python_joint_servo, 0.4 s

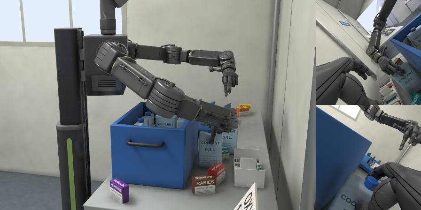R joints 58 56 -83 90 141 -49 -78, 456 -149 135, -15 43 -89, 20 90 39, 45, tips 12 10 105, 20 67 105, 5 68 105, -8 34 56, -18 33 50. L joints 82 27 -84 68 139 -62 -74, 557 -1 284, -7 -39 -92, 16 91 -39, 54, tips 12 -6 105, 20 -72 105, 5 -72 106, -9 -34 56, -18 -33 50. Torso joints 699. Base. Camera 137 -1469 580, 8 97 -23, 100 -8 0
right.servo_j([1.016, 0.983, -1.455, 1.577, 2.455, -0.860, -1.356])
right.gripper.move(0.045)
right.move_thumb(0.012, 0.010, 0.105)
right.move_index(0.020, 0.067, 0.105)
right.move_middle(0.005, 0.068, 0.105)
right.move_ring(-0.008, 0.034, 0.056)
right.move_little(-0.018, 0.033, 0.050)
left.servo_j([1.423, 0.468, -1.474, 1.190, 2.423, -1.091, -1.297])
left.gripper.move(0.054)
left.move_thumb(0.012, -0.006, 0.105)
left.move_index(0.020, -0.072, 0.105)
left.move_middle(0.005, -0.072, 0.106)
left.move_ring(-0.009, -0.034, 0.056)
left.move_little(-0.018, -0.033, 0.050)
torso.move(0.699)
base.move(0.000, 0.000, 0.000)

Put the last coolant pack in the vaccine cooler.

right.servo_j([1.013, 0.980, -1.457, 1.572, 2.455, -0.857, -1.363])
right.gripper.move(0.014)
right.move_thumb(0.015, 0.034, 0.100)
right.move_index(0.019, 0.054, 0.103)
right.move_middle(0.005, 0.055, 0.102)
right.move_ring(-0.008, 0.034, 0.053)
right.move_little(-0.018, 0.033, 0.048)
left.servo_j([1.423, 0.466, -1.473, 1.188, 2.424, -1.092, -1.297])
left.move_middle(0.005, -0.073, 0.106)
left.move_little(-0.018, -0.033, 0.049)
